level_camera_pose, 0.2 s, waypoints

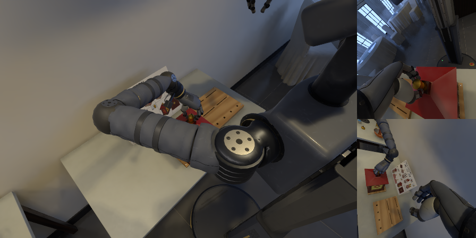R 311 336 798, 0 100 0, -100 0 5, 20, tips 15 30 124, 21 64 126, 4 65 125, -12 65 121, -27 67 109. L 56 705 552, 0 100 0, -99 0 13, 23, tips 15 -28 124, 23 -66 125, 6 -66 125, -10 -43 56, -22 -42 51. Base. Camera 1795, 0 79 61, 100 0 0
R578584450500600500400500505020t500500500i500500500m500500500r500500500l500500500 L514676388500600500401500513023t500500500i500500500m500500500r500500500l500500500 B500500500

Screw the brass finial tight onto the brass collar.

Rr500499500 L514676388500600500418500557009t500487496i499506498m500507497r501501501l501500501
